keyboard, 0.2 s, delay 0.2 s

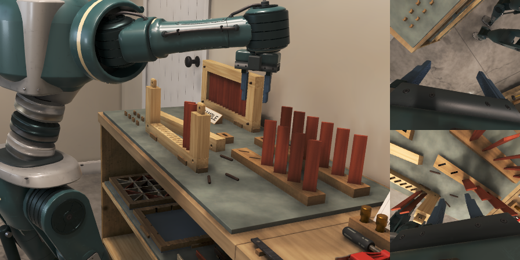R 171 262 1266, -1 100 1, 94 1 -35, 46. L -409 212 1636, 0 100 0, -44 0 -90, 110. Base. Camera 484, 1 27 96, 100 -4 0

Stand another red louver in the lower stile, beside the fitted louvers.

R> d9 f13 s4
